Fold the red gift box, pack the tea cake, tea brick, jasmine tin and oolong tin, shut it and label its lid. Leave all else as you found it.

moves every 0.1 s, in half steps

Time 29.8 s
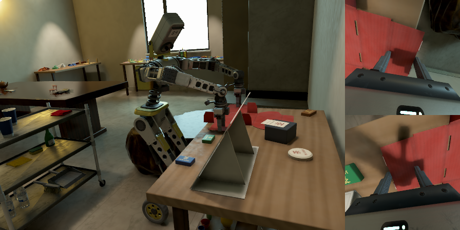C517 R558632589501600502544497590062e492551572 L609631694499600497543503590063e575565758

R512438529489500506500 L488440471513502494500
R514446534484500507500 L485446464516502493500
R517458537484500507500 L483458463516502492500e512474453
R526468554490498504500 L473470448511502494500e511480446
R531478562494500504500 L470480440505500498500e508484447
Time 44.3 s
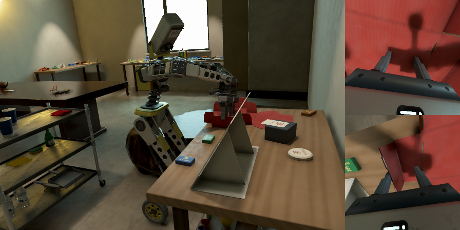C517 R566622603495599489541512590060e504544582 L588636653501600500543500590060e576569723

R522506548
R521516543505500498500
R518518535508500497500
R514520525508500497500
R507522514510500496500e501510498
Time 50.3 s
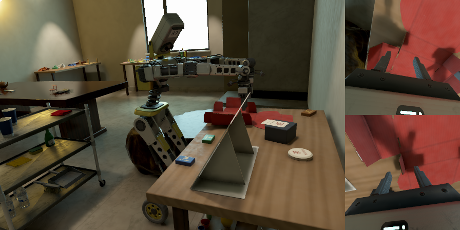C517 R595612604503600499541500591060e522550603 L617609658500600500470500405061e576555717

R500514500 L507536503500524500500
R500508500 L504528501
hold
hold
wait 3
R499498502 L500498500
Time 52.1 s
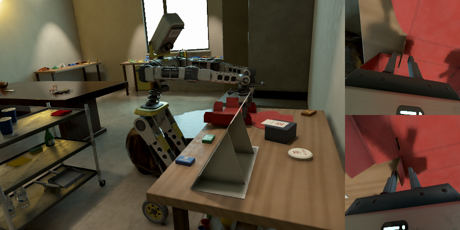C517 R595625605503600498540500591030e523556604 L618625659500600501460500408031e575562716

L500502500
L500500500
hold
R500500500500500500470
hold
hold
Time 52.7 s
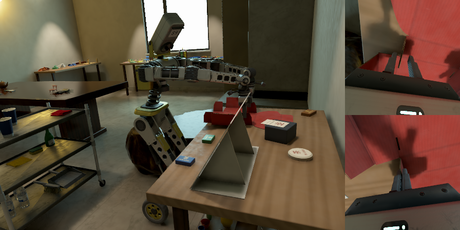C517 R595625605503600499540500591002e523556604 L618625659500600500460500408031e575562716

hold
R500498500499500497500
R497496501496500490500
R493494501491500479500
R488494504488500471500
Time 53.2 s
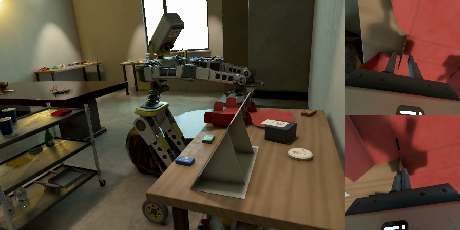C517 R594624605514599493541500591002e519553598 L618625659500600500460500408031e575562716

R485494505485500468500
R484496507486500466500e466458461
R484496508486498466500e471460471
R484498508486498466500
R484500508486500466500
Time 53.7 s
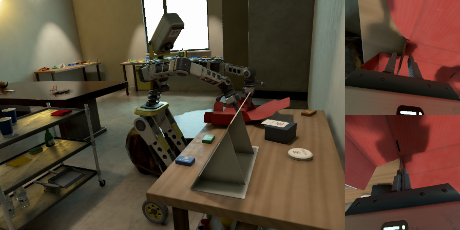C517 R590623606541589481541500591002e510543587 L618625659500600500460500408031e575562716

R486502507489500470500e482506480
R489500506489500474500e483522478
R492502503490500477500
R494500504490500481500
R497500501496500490500
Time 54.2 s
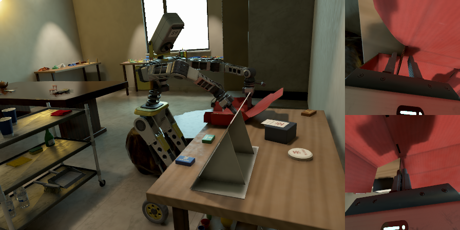C517 R587623608560576473541500591002e506546583 L618625659500600500460500408031e575562716

hold
R501500498499500497500
hold
hold
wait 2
L500500500500500500470
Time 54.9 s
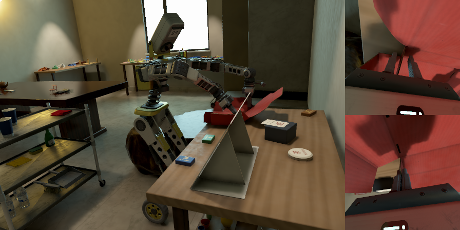C517 R587623608561575473540500591002e506546582 L618625659500600500460500408031e575562716

hold
hold
hold
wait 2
R481480510499500497528
R456462519
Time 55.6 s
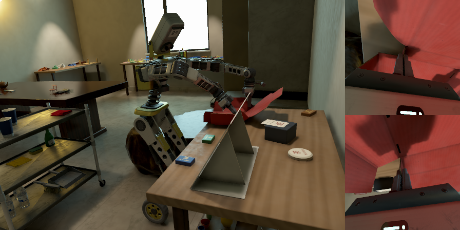C517 R585621609561575473540500591016e505545582 L618625659500600501460500409002e575562716

R427464531e473472482
R406482542498500495500e476486484
R395502546494500489500e484510485
R394518543490500481500e500534494
R404534539484500465500e526568510
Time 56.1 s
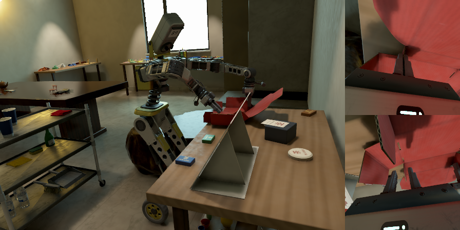C517 R561618619567568470540500592030e500545578 L618625659499600501460500408002e575562715

R419540536480500453500
R443530529483500456500e531612534
R467518517487500467500e512590524
R487508506493500480500e502548512
R496502500497500492500e500516504
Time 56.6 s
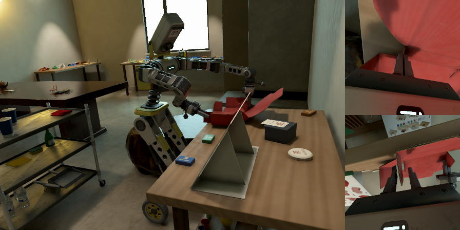C517 R547625626585538463540499592030e506568584 L618625659499600501460500408002e575562715

R500500500
hold
R500500500499500502470
hold
hold
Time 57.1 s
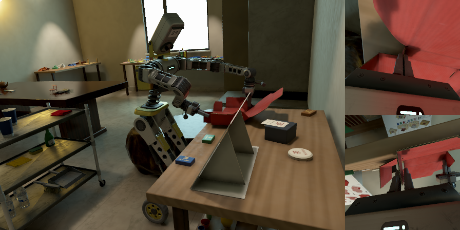C517 R547625626585537463540500592009e506568584 L618625659499600501460500408002e575562715

hold
R501500498
R505498498504500510500e481496482
R510496496510500523500e469484470 L503500499497500497500
R514494493513500531500e468468468 L500500500497500492500
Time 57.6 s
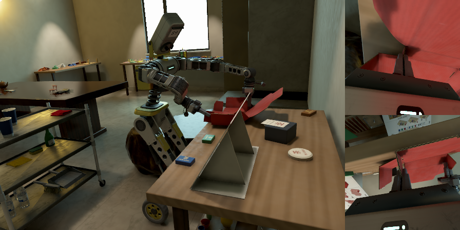C517 R548624625580549465540500592002e502566581 L618625659500600500460500408002e575562716

R516494492517500539500e473450472 L497498501494500487500
R519496490519500544500e476440475 L495498502492500482500
R519496490520502547500 L494496504491500479500
R519500490520502547500 L491496505490500477500
R519502490520502547500 L491496505490500477500
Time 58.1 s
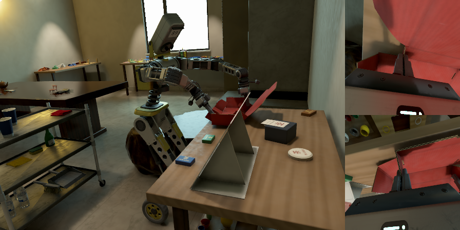C517 R553623623556579475540500592002e496552575 L616624659516598493460500408002e578561729

R519504490519502549500 L490498504490500477500
R519506490519502549500e513474510 L490498504489502474500
R519508490520502547500e520486515 L489498506489502474500
R518510492520502547500e529502520 L489500506490500477500
R516512493518500546500e533510524 L490502504490500477500
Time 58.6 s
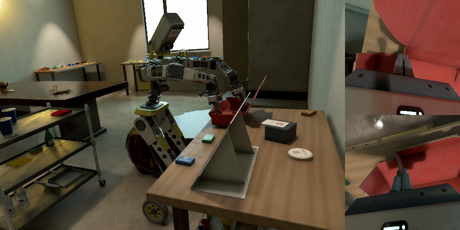C517 R559624620516598493540499591002e500548577 L613623661539591483460500408002e578561740

R516512493517500544500 L490502504491502475500
R513512494515500538500 L489502506491502475500
R510512496514500536500 L489502506490500477500
R510512496513500531500 L490504504489500474500
R508510497511502526500 L490504504489500474500
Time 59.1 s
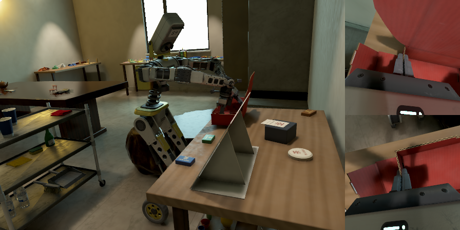C517 R563627619479597509540500592002e510554586 L610624662561575474460500408002e577564746

R505508498507502520500 L492504503491500479500
R503506497505500515500 L493504501494502483500
R503504499503500508500 L495504502494502487500
L496504500496500490500
R500500500 L498510499
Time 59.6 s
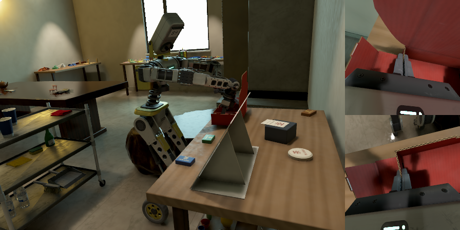C517 R564628618471595513540500592002e514557590 L608624663570564469460500408002e576568749

L498516499
L500518500
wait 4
R503502499
hold
hold
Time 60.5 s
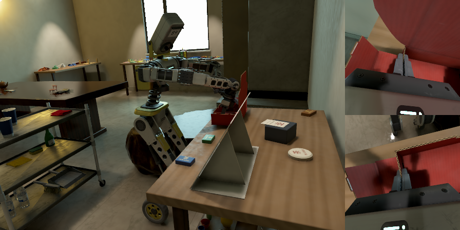C517 R564628618471595513540500591002e514557590 L608624663571563469460500408002e576569748

R506472496496500488540
R511438494492500473540
R513404488493502463540e452430453
R511394478498502462540e439434449
R504402458513502468540e427460445
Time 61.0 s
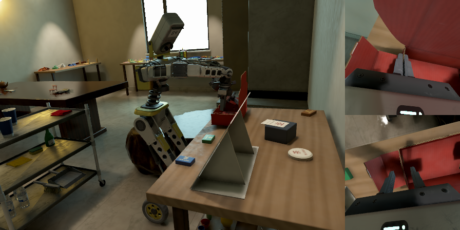C517 R566610615495600508541495591042e504545581 L608624663571563469460500408002e576569748

R496426440528502474540e418492441
R494478424540502475540e411524443
R494530424547500476540
R497572449554500474537
R500586478558500474500
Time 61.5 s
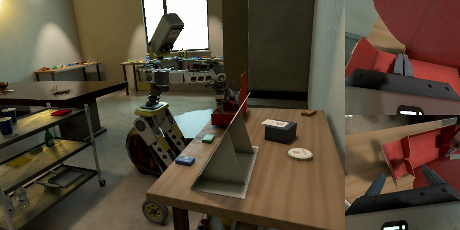C517 R564608599519588544535452580100e482554568 L608624663571563469460500408002e576569749

R500576494549502479500
R503550499534502486500
R502524501516500492500
R502510501
hold
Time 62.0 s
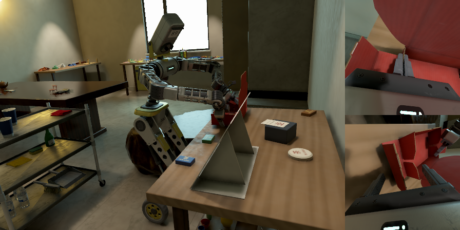C517 R564619598529569566528428563100e478567567 L608624663571563469460500408002e576569748

R502502501
R503504503502500501500
R508520518508500497500
R513534531511502494500
R517520539508502497500
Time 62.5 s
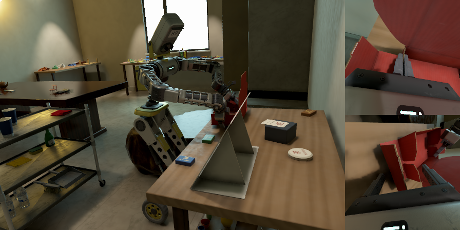C517 R565623602531566569527424560100e479570568 L608624663571563469460500408002e576569748

R520496542e517498507
R518470540e516482502
R517452537502500501500e509476499
R520448541505500498500
R521458543508500497500
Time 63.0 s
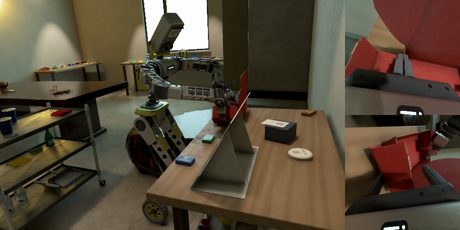C517 R570615612532564570526423558100e482567569 L608624663571563469460500408002e576569749

R518472540510500496500
R515484532513498494500
R511494520513500494500
R507498509513500494500
hold
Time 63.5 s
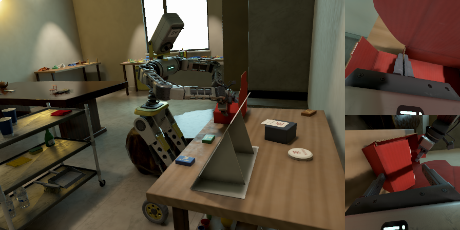C517 R573611619534555576522416550100e484570570 L608624663571563469460500408002e576569748

hold
hold
R497528490486502498460
R495554481467502497460
R499548487460502497460e502470494
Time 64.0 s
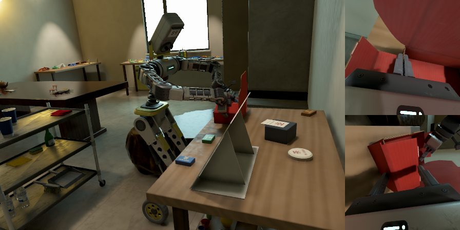C517 R572616617535562570522422559064e483569570 L608624663571563469460500408002e576569748

R505530498458504496481e506462496
R506522500458506496500e512458498
R506524502458506496500e516462502
R508524501458508498500e527464509
R508522501458510496500e530458510
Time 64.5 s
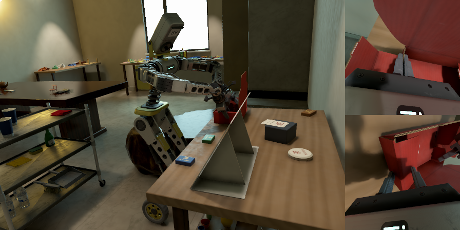C517 R574623618541583539523449583045e487559570 L608624663571563469460500408002e576568748

R507520499460512497500e533464515 Le500504500
R507520499460512497500
R510518497463512496500
R508520497464514498500
R507516494466516499500
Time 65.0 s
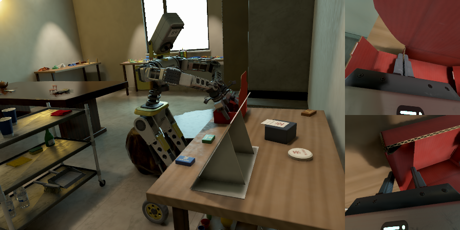C517 R575627618546589503532480593045e497552575 L608624663571563469460500408002e576568748

R507514494468514498500
R506510496479508498500
hold
hold
hold
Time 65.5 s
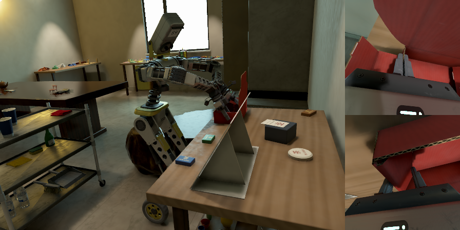C517 R576628617548587487537494593045e502552579 L608624663571563469460500408002e576568748

R494508483493506501464
R491514468488508502500e500496500
R493512475490506503500
R497510486
hold
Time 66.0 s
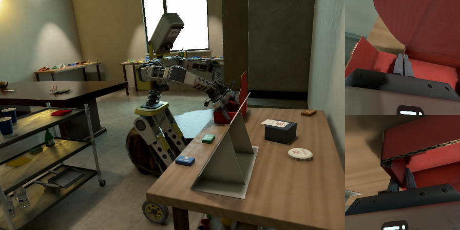C517 R575629614547586482541497591015e502552579 L608624663571563469460500408002e576568748

R499514491
hold
hold
R500512494497500503496
R500510494
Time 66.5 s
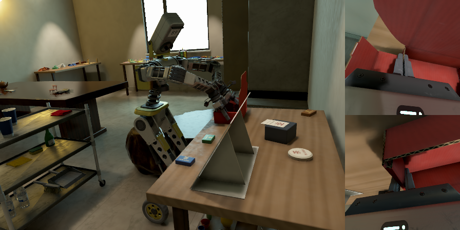C517 R575629614547586481541498591012e502552579 L608624663571563469460500408002e576568748

R500506494497500503504
hold
hold
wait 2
R501520496
R500534494
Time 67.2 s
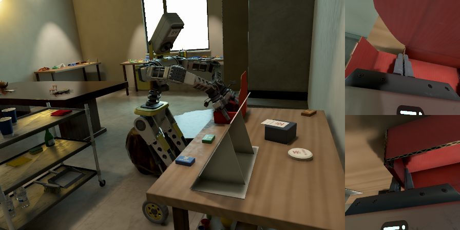C517 R574629613547586480540499592010e502552579 L608624663571563469460500408002e576568748

R499546493
R497552492
R497544492
R496542490
R496544488
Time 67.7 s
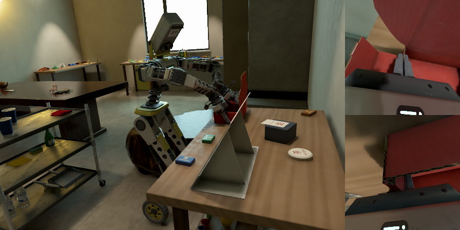C517 R574634613546587480540499592010e502555579 L608624663571563469460500408002e576568748

R497546486
R497546486
hold
hold
hold
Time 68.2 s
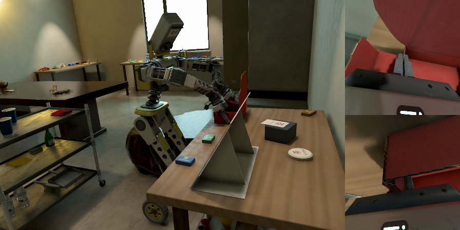C517 R574634613546587481540499592009e502555579 L608624663571563469460500408002e576568748

R497542486 L499514504501500503540
R499532491 L485492509501500503540
R500520494e505506504 L468464515501498503540
R500518494 L456432523493490506540
L445420534482482517540
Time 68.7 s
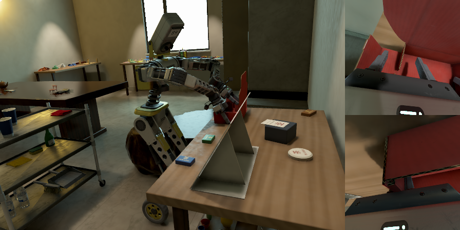C517 R574634613545587481540499592009e502554579 L601617666569565470462497407082e576565752

L444428542472472527500
L450444544462464534500
L457458543461458538500
L462466541462454541500
L474476533466450540500
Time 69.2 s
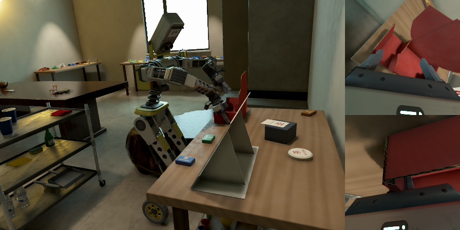C517 R574634613545587481540499592009e503554579 L588601678558575468501460408100e573561766

L484484524472448538500
L494494515476446538500
L501500513478444539500e500498500
L503502510480444539500e502494501
L504500510481444537500e500498500
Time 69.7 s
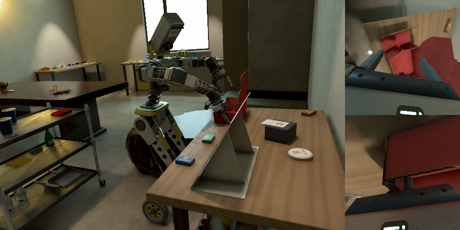C517 R574634613545587481540500592009e502554579 L586599684543587475560452436100e572561768

L503500510481446537500
L503502510479446537500
L503502510481444537500
L504502510481444537500
L504502510480444539500
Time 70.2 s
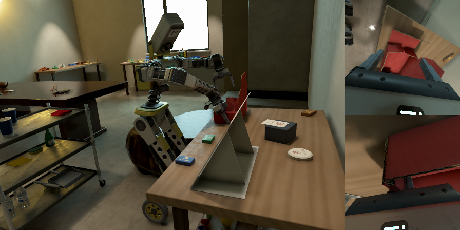C517 R574634613545587481540499591009e502554579 L586599687523594475595473486100e570562771

L503502510480444539500
L503502508481444537500
L508504507481444536500
L513506505485444537500
L522510500489444539500
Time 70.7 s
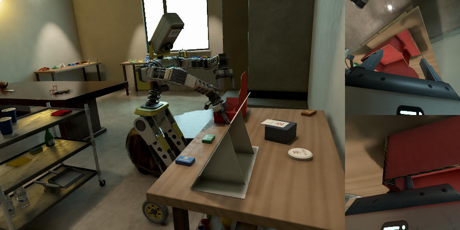C517 R574634613545587481540500591009e502554579 L587599689505594466591510540100e567564776

L535514493494444541500
L546520488500444543500e516506472
L552528484500446543500e519506464
L551536482495450543500
L538556485478466545500
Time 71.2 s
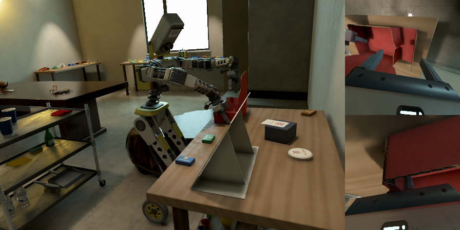C517 R574634613545587480540500591009e502554579 L598604687488591461554539574100e570567769

L525572491460480540500
L514566497461488527500
L505548498470496516500
L501524498483500506500
L501510498493500501500
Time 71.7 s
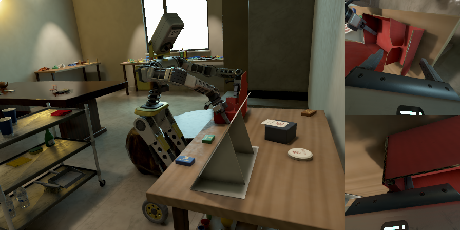C517 R574634613545587480541500591009e502554579 L602619685471570435528571564100e566578771

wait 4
L503502499
hold
hold
hold
L493522480497498501500
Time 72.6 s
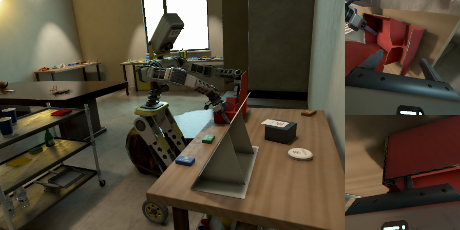C517 R574634613545587480541500591009e502554579 L602620685471569434528572563100e566578771

L485540462494496504500
L483532461494498504500
L487508467495498502500
L492488473496500500500
L493478475496500500500
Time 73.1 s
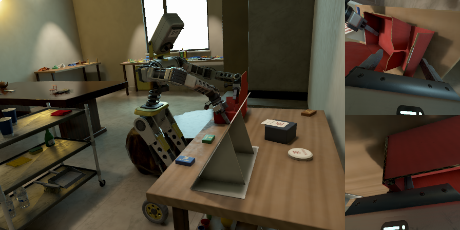C517 R574634613545587480541500591009e502554579 L599624677471566431526575561101e566582768

L487464467
L480454458496502505500
L476456447493502506500
L472464441489502506500
L473482444484502508500
